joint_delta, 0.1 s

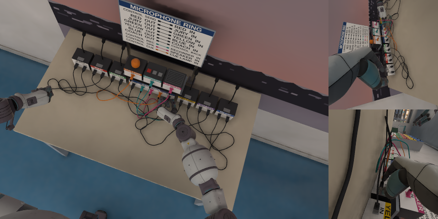R joints 48 40 -61 85 -64 10 43, 791 -102 41, 90 15 -41, -13 99 7, 12, tips 21 35 153, 23 81 155, 9 54 92. L joints 95 94 -109 127 27 -22 -3, 555 457 214, 62 36 -70, -50 86 1, 12, tips 21 -35 153, 23 -80 154, 9 -54 93. Torso joints 547. Base. Camera 218 -181 1477, 34 5 -94, 34 -94 7

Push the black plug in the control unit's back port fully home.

R505503494503499497506499t500500500i500500500m500500499 Lt500500500i500500500m500500499 B500500500
